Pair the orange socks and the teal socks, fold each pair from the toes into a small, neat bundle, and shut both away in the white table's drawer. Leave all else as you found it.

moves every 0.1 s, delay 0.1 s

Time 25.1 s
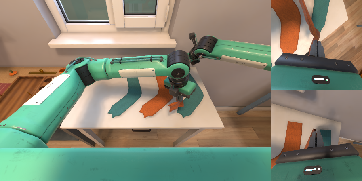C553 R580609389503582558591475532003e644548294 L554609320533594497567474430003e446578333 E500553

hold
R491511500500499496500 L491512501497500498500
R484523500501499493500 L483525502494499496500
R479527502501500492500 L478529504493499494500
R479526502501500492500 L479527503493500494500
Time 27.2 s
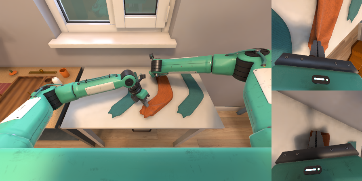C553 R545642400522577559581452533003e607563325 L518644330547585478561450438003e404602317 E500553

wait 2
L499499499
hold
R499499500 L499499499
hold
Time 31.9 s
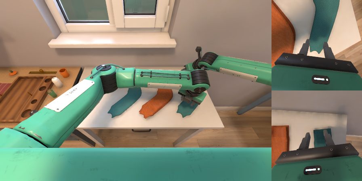C553 R593634396493581559598493521045e646560291 L574634331520597514575493435045e470582327 E500553

R496521502 L493524505
R496516502 L494517504e496506499
R498507500 L496508501
R499500499
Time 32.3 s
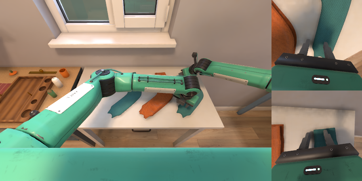C553 R592643398493581559598493521045e643565293 L571645333520597513575493434045e467587326 E500553

hold
hold
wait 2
R499498500 L499499500
hold
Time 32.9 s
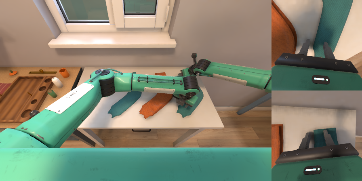C553 R592644398493581559598493521045e643565293 L571645334520597513575493434045e467586326 E500553

hold
R499498499
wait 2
R499500499 L499500499
R499501499 L499501499
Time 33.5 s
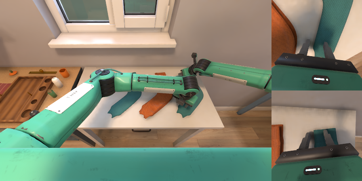C553 R592644398493580559598493521045e643565294 L571645334520597513575493434045e467586326 E500553

R499502499 L499502499
R499502499 L499502499
R499503499 L499502499
hold
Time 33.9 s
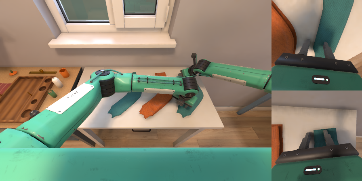C553 R592645398493580559598493521044e643566294 L571646334520597513575493434045e467587326 E500553

L499501500
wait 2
R500503499499500499491 L500500499500500500490
R502503499 L502500497
R506503500500500499490 L503500496500500499489
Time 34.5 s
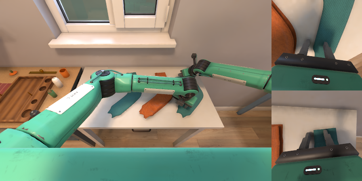C553 R591645398492580559598494521036e643566294 L571647334520597513575494434037e468587326 E500553

R508503501 L504500495
R508502501500501499490 L503500495500500500490
R508502501 L503501496
R505503500500500499493 L503502496500500500493
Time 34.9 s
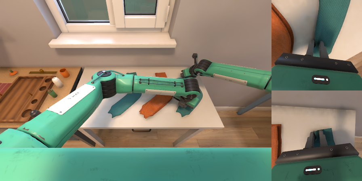C553 R594645399492580559597494521017e644565294 L573647332521597513575493434017e469588326 E500553

R505503500 L502502496
R505503500499501500495 L502502496500500500495
R506503500 L503502496500500500495
R505503500 L502502496
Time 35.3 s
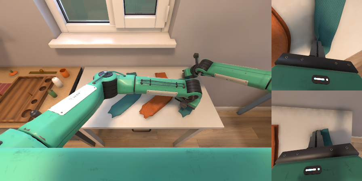C553 R596645399493580559598493521003e644565293 L574647331521597513575493434003e471588325 E500553

hold
hold
R501503498499500500490
hold
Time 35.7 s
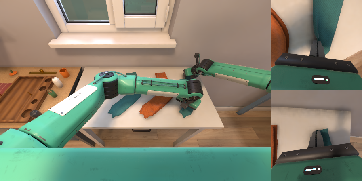C553 R597645400493580559598493521003e644565293 L575647330521597514575493434003e471588325 E500553

hold
R501487496 L500485499
R501471493 L500467499
R499458491 L500455497
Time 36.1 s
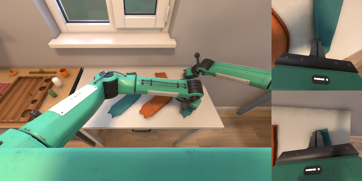C553 R597643398492581559598494521003e645564292 L575644330520597513575493434003e471587325 E500553

R497453489 L499452494e503477506
R497450487500500499500 L498449490e503474506
R495448486 L495447487e502474506
R486455487500500499500 L486455488499500500500
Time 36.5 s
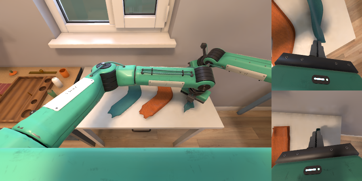C553 R596623394493581559598493521003e649557286 L575624328521597513575493434003e471577328 E500553

R474466489500500498500 L474467490498500499500
R458481494501500497500 L458482494497500498500
R447492497501500495500e479495532 L446493497497500497500
R442499497501500495500e472495538 L440500498497500497500
